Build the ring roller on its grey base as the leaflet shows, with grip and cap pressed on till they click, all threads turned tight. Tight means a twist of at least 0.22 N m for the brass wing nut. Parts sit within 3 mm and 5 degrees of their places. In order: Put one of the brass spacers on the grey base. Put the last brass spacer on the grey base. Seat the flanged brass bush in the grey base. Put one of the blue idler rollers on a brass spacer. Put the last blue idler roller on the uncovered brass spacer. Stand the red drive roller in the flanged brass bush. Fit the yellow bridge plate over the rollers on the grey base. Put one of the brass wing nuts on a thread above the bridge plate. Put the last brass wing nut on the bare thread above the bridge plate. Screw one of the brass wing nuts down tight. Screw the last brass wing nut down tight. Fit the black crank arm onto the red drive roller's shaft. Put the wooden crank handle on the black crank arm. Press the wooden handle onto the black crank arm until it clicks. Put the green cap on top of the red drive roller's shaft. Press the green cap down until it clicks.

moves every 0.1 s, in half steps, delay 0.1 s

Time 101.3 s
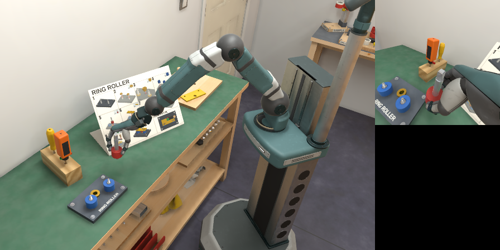C538 R443746518484587453407503537037t515519624i521571625m504572625e547643551

R431534388499486503500t504520495
R442544399499488503500
R454554416499490503500
R473552450
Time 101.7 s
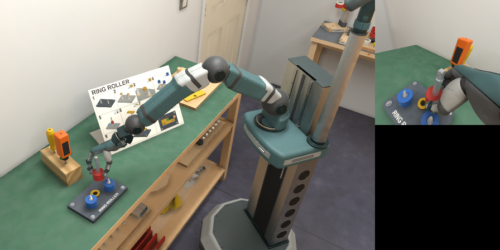C538 R429755495489587452404503527037t516520624i521571625m504572625e535660540

R490542480498498501500
R499522496
hold
Rt501520496
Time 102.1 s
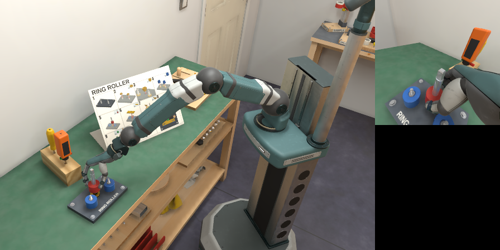C538 R427763491490587451403503526037t516520624i521572625m504572625e530670537

hold
R501496502501498502500
R501496502503496503500
R502496499506492504500
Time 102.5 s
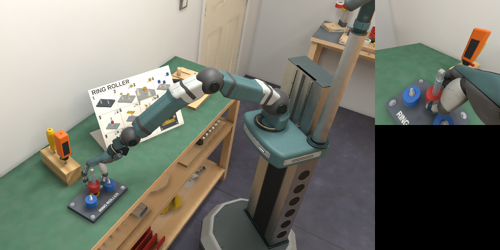C538 R427763491489587452403502525037t515520624i521571625m504572625e530670537

R502498499
R500500500
R501502502
R501506502
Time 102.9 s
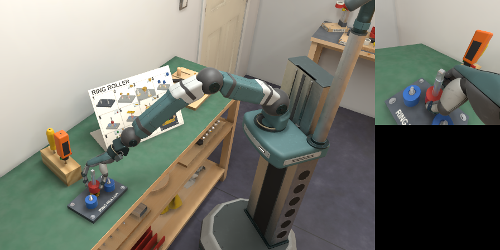C538 R427764490489588453402500522037t515520624i521571625m504572625e530670536

R501506502
R500506500
R500508500
R501512502
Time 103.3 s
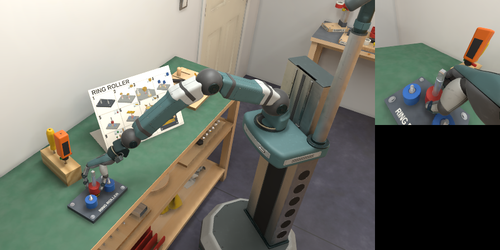C538 R427766490489588453402500522037t516519624i521571625m504572625e530671536

R501508502
R501506502
R501504502
hold
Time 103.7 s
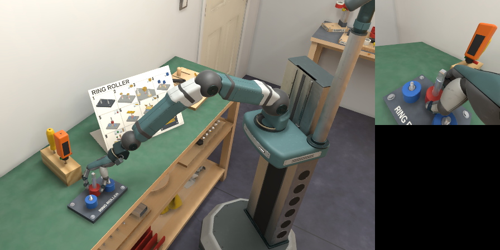C538 R427768490489588453402500522037t516519624i521571625m504572625e529672536

hold
R500500500t500510498i500493499m500497499
R500500500t499500500i500499500m500499500
Rt500498500i500502500m500502500
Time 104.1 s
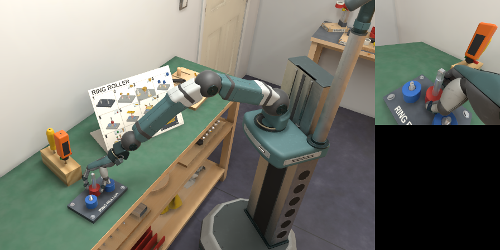C538 R427768490489588453402500522038t516519624i521572626m504572625e529673536

Rt500496500i500504500m500504500
Rm500504500
hold
Ri500502500
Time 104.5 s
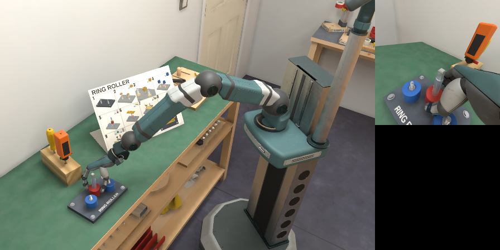C538 R427768491489588453402500522046t516515624i521576626m504576625e529673536

Rt500501500
hold
Rt499501500
R500492500
R501474502
R509454516502500499500t500491500i500509500m500510500
R524440541504502499500
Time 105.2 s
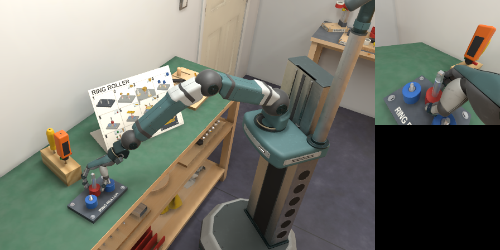C538 R427766491489588453402500522046t515516624i521577626m504577625e530671536

R541442569504504499500
R556454591506506498500
R566464601506506498500t500499500
R573470603508506498500
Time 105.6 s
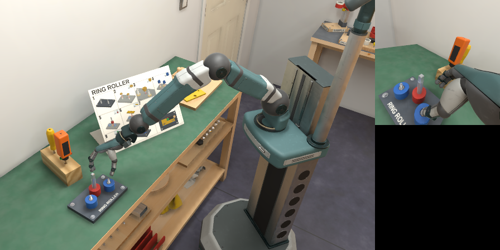C538 R435754504488589456403499525063t515508624i521586626m504586625e537655543

R578472601507508496500
R580474600507508496500
R578476601508508498500
R579476603509508495500
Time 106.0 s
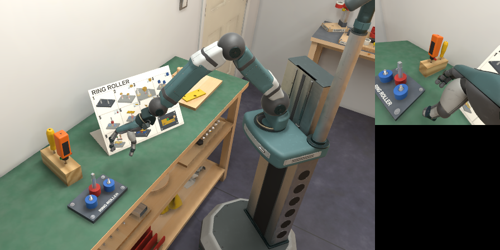C538 R452748526487591461405499530064t515507624i521586626m504587625e549640553

R577476603509510495500
R576478606509512495500
R574480607509514495500
R575482608509514495500
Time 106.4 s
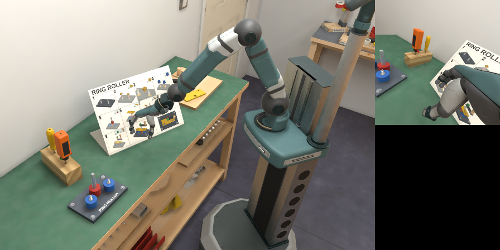C538 R469743548486594468407499538064t515507624i521586626m504587625e564630561

R575482608509516495500
R576482608509516495500
R577484610508518493500
R579486609508520493500
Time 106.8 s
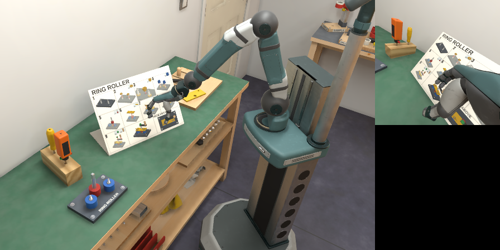C538 R485739571485596475412499548064t515507624i521586626m504587625e578625566

R581488609508520493500
R583490608508520493500
R585494607508522493500
R585500607510522493500
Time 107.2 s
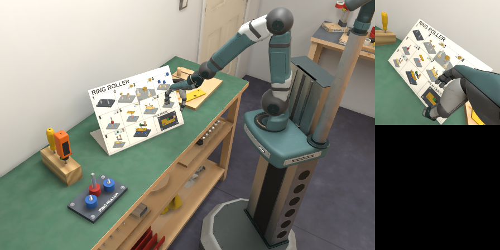C538 R502736593486597482420499560064t515507624i521586626m504587625e591622567

R578508612510522491500
R567518617508522491500
R552532624508522491500
R538542626506520494500
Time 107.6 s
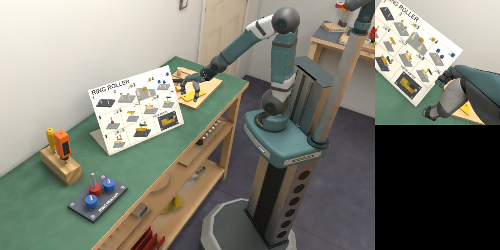C538 R518738615489599490431500573064t515507624i521586626m504587625e595621568

R526550626506518494500
R517556627506514494500
R508562623506510494500
R499566622504508494500
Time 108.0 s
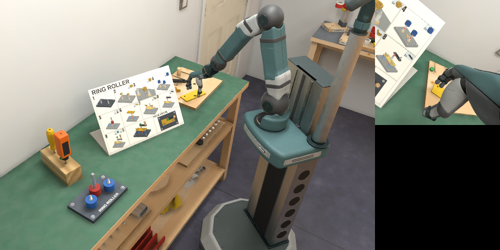C538 R523748641492600495441500581064t515507624i521586626m504587625e583626584

R496566613504508494500
R497564602505506496500
R500556578
R501546548504502499500
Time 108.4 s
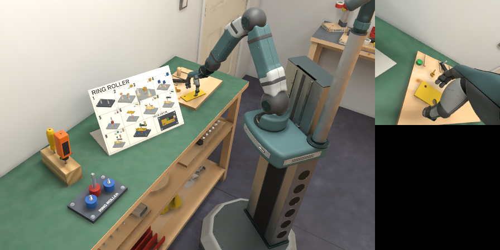C538 R522762664496600497446500584064t515507624i521586626m504587625e573637603

R502530525
hold
hold
R501500502
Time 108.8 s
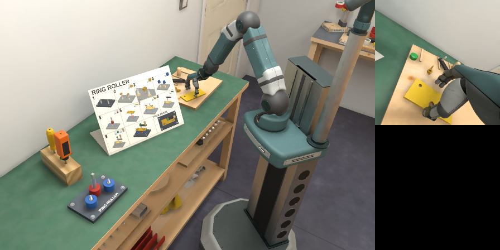C538 R522769671497600499446499584064t515507624i521586626m504587625e570643609

hold
R500504500
R500512500
R500520500
